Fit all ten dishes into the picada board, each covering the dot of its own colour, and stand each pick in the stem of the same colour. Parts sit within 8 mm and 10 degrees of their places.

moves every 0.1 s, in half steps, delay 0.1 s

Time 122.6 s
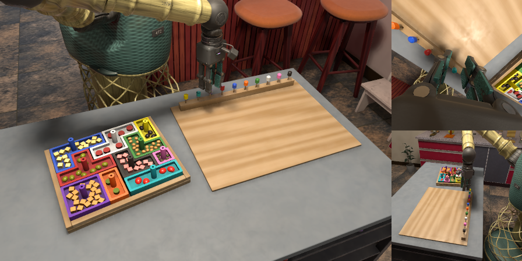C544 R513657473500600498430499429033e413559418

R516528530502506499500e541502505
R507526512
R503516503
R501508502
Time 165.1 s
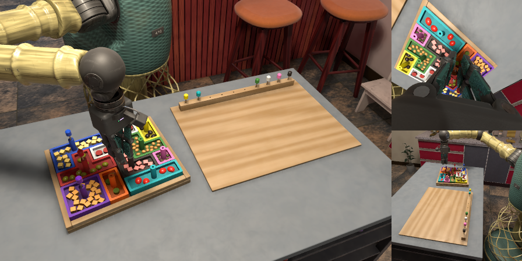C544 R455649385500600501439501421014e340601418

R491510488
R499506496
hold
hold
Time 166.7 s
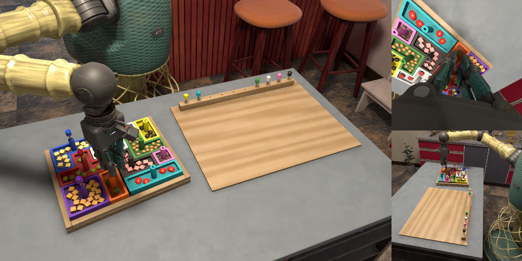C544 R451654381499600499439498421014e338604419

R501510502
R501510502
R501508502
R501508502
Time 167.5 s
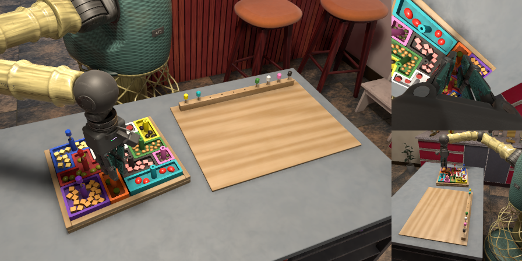C544 R451659381499600499439499421014e338604419

hold
hold
hold
R500500500500500500518
hold
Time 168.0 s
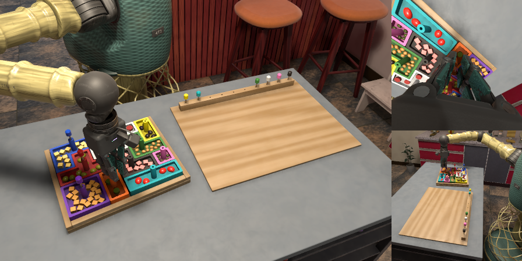C544 R451659381499600499439498421014e338605419

hold
hold
hold
hold
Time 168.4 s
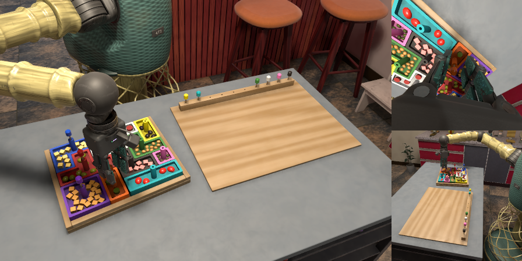C544 R451660381499600499439499421032e338605419

hold
hold
hold
R501486502
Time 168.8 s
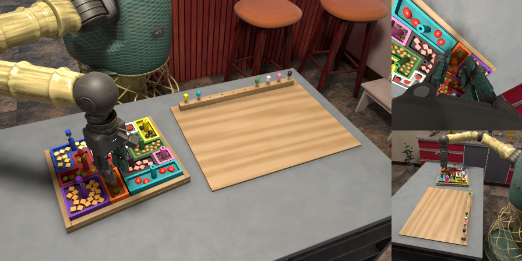C544 R451660381499600499439499421032e338605419

R501468504
R507444506
R513430512500498500500
R527438526
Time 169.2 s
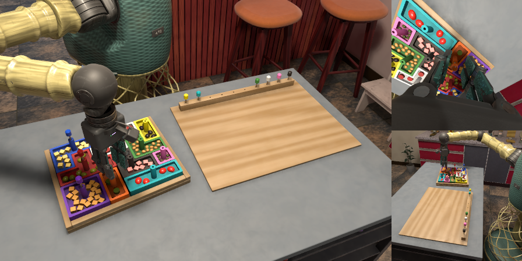C544 R451653381499600499439499421032e338603419

R543460539500498500500
R564482558500496500500e543468485
R582494575500494500500e557462481
R592500586500492500500e570454481
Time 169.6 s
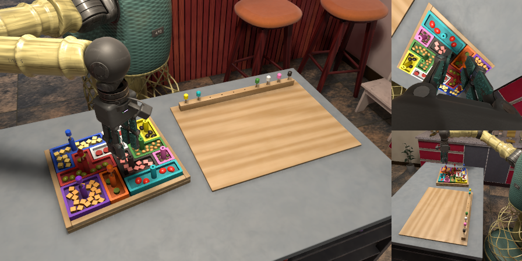C544 R460644389499600499441498420032e345596417

R598500590500490500500e581448481
R599500592502490499500e588448482
R599500592502488499500e593450484
R598500590502488499500e599452489
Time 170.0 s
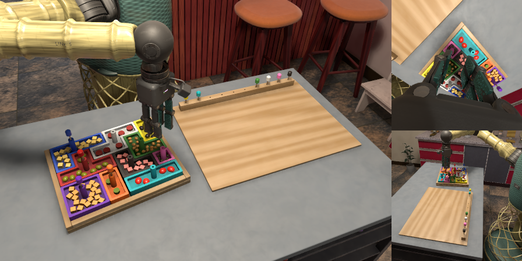C544 R480644408498600498446498416032e361585413

R601500591502488499500e604456491
R602500593501488497500e608456496
R599500592501488497500e610458501
R599500592502488499500e614462506
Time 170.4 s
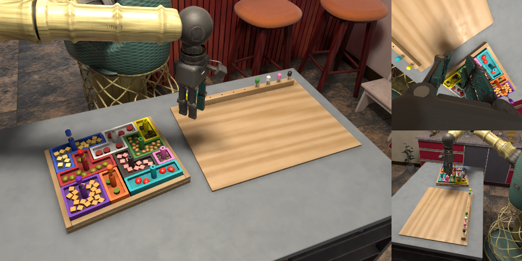C544 R501644427498600499454498411032e384575411

R601500591502488499500e618468511
R601500591502488499500e620472515
R601498591501488497500e618474520
R597500592501488497500e618478526
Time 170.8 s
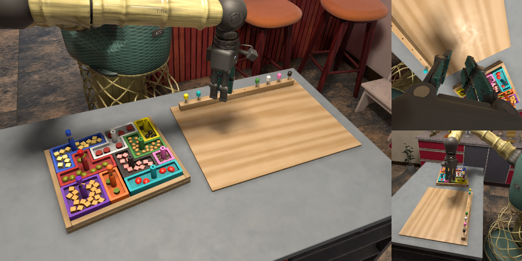C544 R522644446498600499461498408032e410567414

R599500592501488497500e618484530
R600500589502488499500e618488537
R600500589502488499500e618492541
R598500590501488497500e615496546
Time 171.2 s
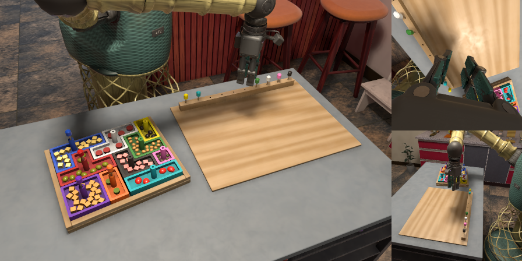C544 R543644465498600499470499405032e435563421

R599500592501488497500e615500551
R599500592502488499500e613502556
R601500591502488499500e611506561
R601502591499488498500e606510565
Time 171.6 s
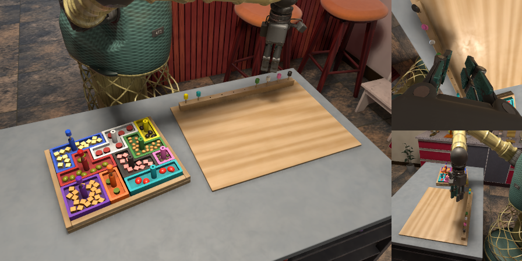C544 R564644484498600500478499402032e460562432

R597500586499490498500e598512568
R585498578501492497500e586512565
R571504564501494497500e569514554
R553526546e554522539
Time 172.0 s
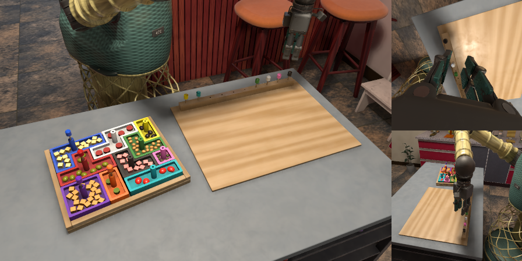C544 R584644503497600500485499401032e481565446

R536550531499498498500e542530524
R522568517e530534510
R511572511e522534502
R503560503
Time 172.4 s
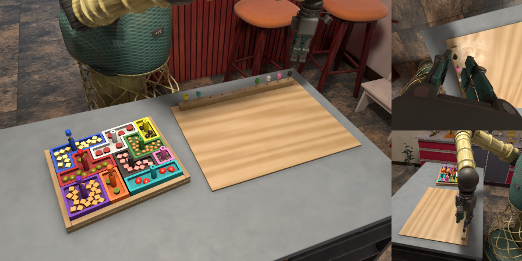C544 R592653510498600500487499401032e491570453

R501540502
R500520500
hold
R500502500
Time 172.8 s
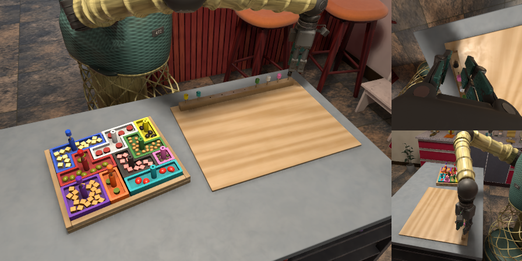C544 R593663511498600500487499401032e494574453

hold
hold
hold
R500508500
R502520499
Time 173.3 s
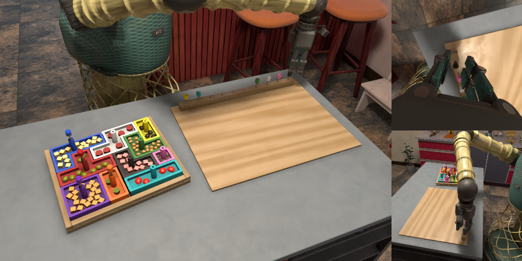C544 R593663511499600500487499401032e494575453

R502528499502498499500
R502528499e504520494
R501518497e502516495
R500508500
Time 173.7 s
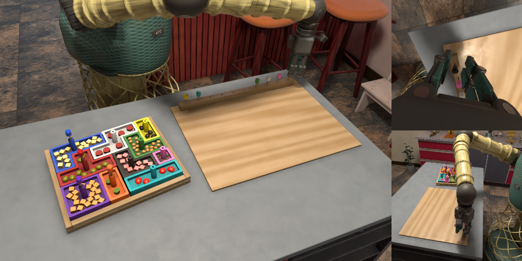C544 R593669511499600500488500401032e494577452

hold
hold
hold
R500500500500500500474
hold
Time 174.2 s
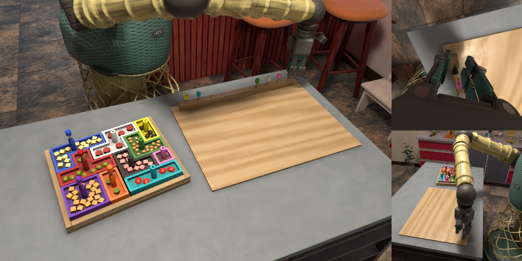C544 R593669511499600500488500401032e495578452

hold
hold
hold
hold
R500488500
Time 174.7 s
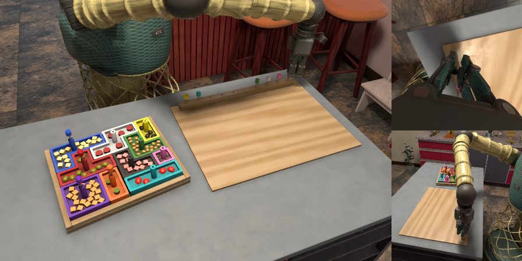C544 R593669511499600500488500401014e495578452

R500470500
R500444500e491474504
R497426499e486470501
R483426485e472466490
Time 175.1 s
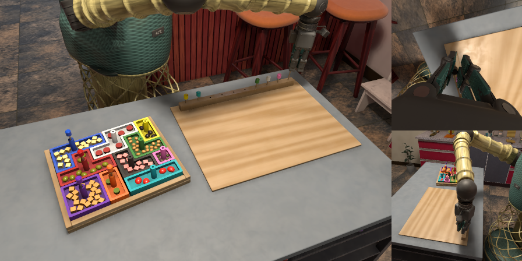C544 R593661511499600500488500401014e493575452

R464438469e455466475
R437450445e434468453
R416464430e415474437
R405476419e401478430
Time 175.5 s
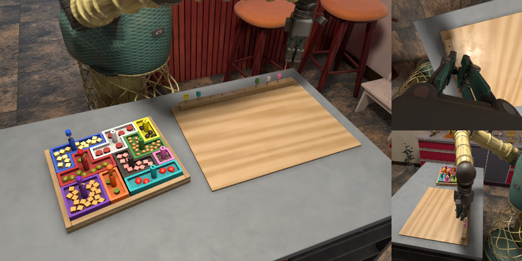C544 R583649502500600500488500401014e484568447

R399486415e397486431
R399492413e393492433
R399498413e390500436
R399500413e388504441
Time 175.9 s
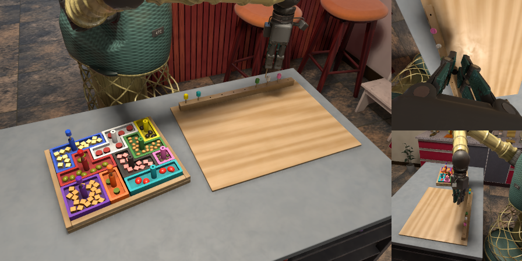C544 R562646484500600501488501401014e461564431

R396500412e384508447
R397500414e382510452
R397502414e382514457
R399500413e379518462
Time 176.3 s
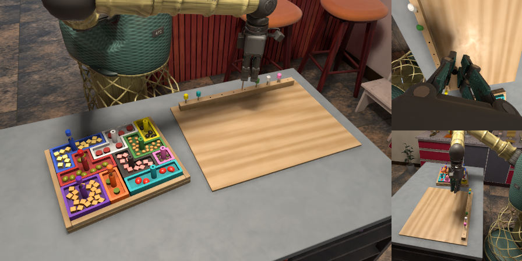C544 R540646466500600501488501401014e436566419

R398500412e375524468
R397500414499502503500e376528474
R396502412e376530481
R396500412e374534486
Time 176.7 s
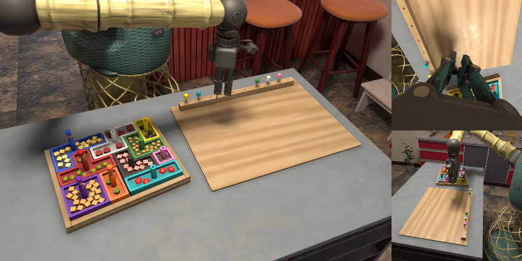C544 R519646448499600501487501401014e409571412

R397500414e376538491
R399500413498500501500e381542498
R399500413e383546504
R396502412e385550509
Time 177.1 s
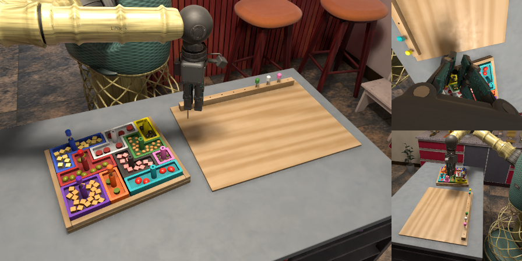C544 R497646429500600501488501401014e382579410

R396504412e394550514
R399506413e397556517
R403508418e409556519
R415512428e426550519
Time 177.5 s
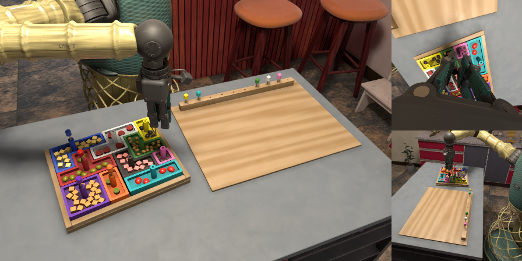C544 R475647411500600501488501401014e358590413

R432516443e444540516
R455518462
R474516478
R489512489
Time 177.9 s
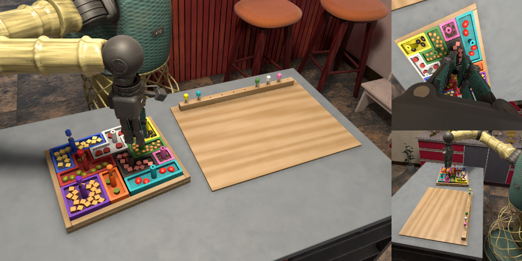C544 R462650400500600501488501401014e345599416

R497508497
hold
hold
hold
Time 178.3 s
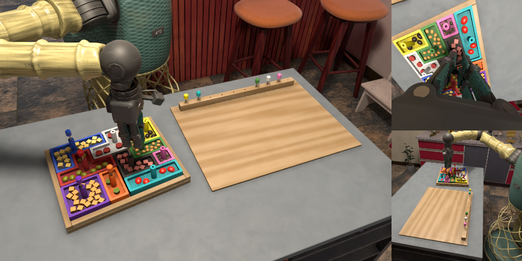C544 R461652400499600501488500401014e343601416

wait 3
R500500500
R500502500
R500506500
R500508500
R501510502499500498500
R501510502
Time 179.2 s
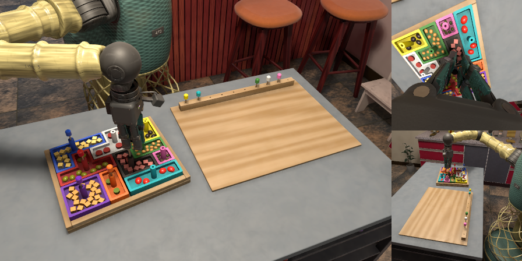C544 R461653399499600501488500401014e343601416

R501510502
R503508501
R503508501
R501508502
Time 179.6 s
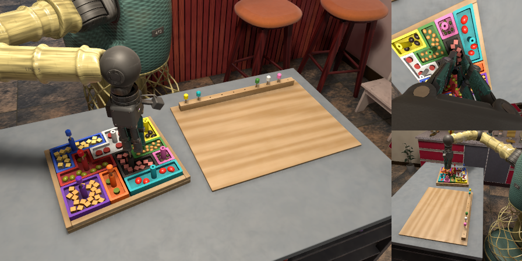C544 R461655399500600500488500401014e343602416

R501510502
R500510500
R500510500
R501508502
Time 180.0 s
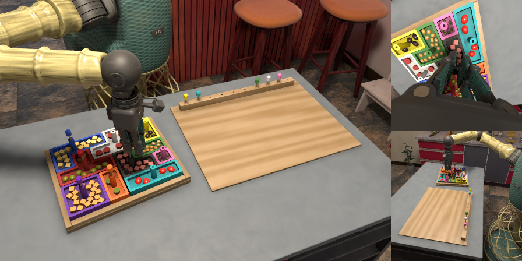C544 R461657399500600500488500401014e343602416

R501508502
R501506502
R501504502
hold
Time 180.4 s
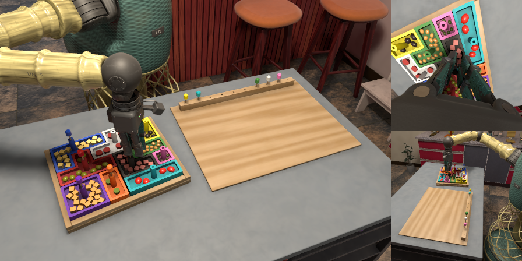C544 R461659399500600500488500401014e343603416

R501500502
hold
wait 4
R500500500500500500518
hold
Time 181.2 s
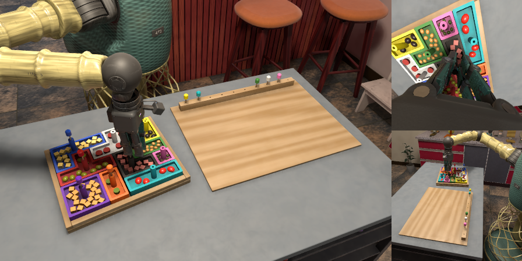C544 R461659399500600500488500401014e343603416

hold
R501498502
hold
hold
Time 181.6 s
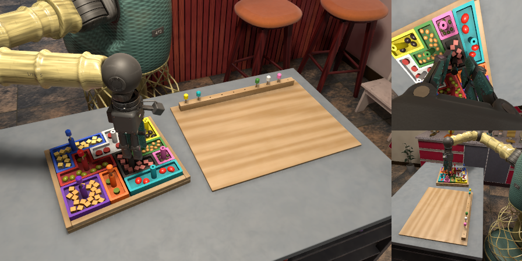C544 R461659399500600500488500401032e343603416

hold
R501488502
R501472502
R506450509
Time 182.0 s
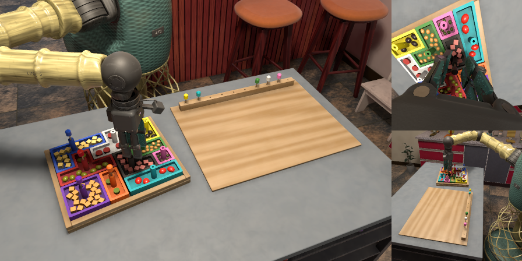C544 R461658399500600500488500401032e343603416

R512436519501498502500
R523440536501494502500
R535456555500492500500
R546476577500488500500
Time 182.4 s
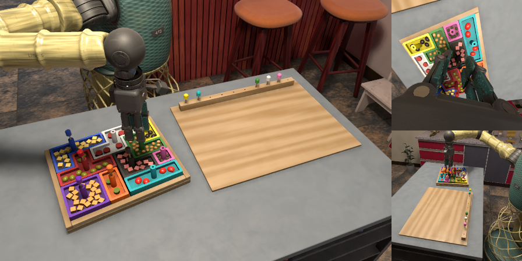C544 R465646405500600500490500400032e345597416

R555490594500484500500e549466487
R562496607500480500500e561462484
R564500612502478499500e569458485
R565500614503478501500e580454485
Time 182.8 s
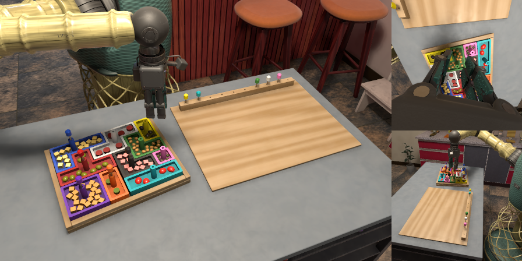C544 R476643425500600500503500400032e355589414

R567500613503478501500
R567500613502478499500
R565500614502478499500e600450497
R564500612502478499500e605456499
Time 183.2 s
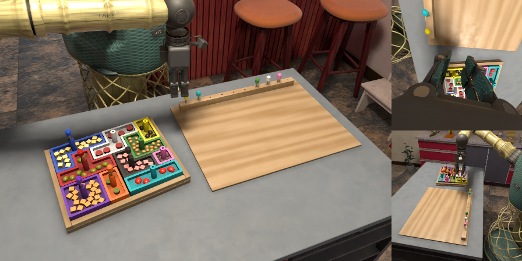C544 R490643449499600500519500402032e374578412

R564502606502480499500e607460503
R556506592502482499500e595466507
R544516577502484499500e582478506
R533536560502488499500e567492501
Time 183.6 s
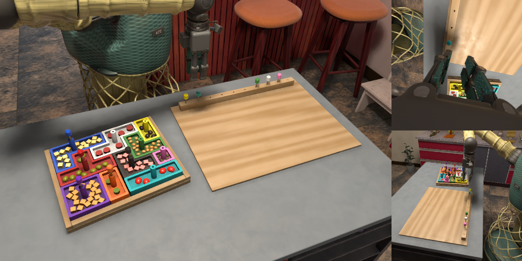C544 R502644470498600500533500406032e397569413

R527554545502492499500e561508497
R518566529502494499500
R509566518501496497500
R503552507
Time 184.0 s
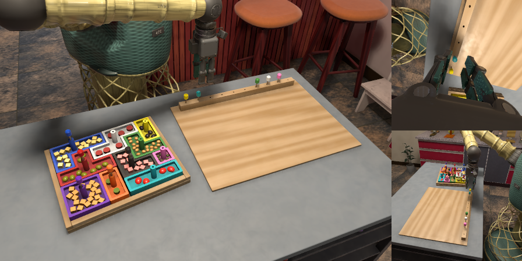C544 R507656478498600500538501408032e411569413

R501534504e510518494
R501518502
R500508500
R500502500
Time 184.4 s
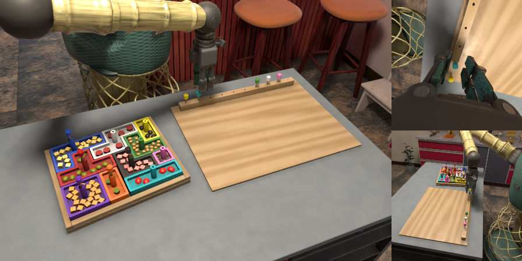C544 R507663479499600500539501408032e414572412

hold
hold
hold
R500510500
R501520502
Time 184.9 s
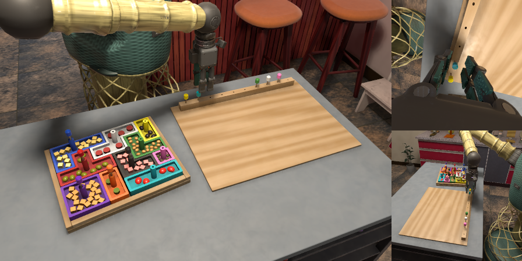C544 R507663479499600500539501408032e414572412

R499528503
R499530503500498500500
R498522501
R500510500
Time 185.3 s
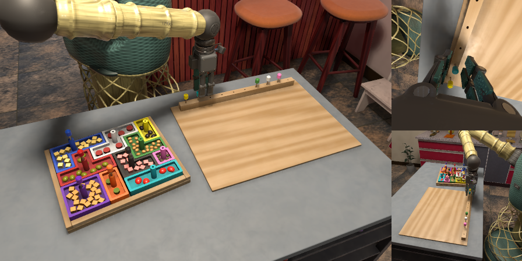C544 R507669479499600500539501408032e416574411

hold
R501500502
Re501506497
hold
R500500500
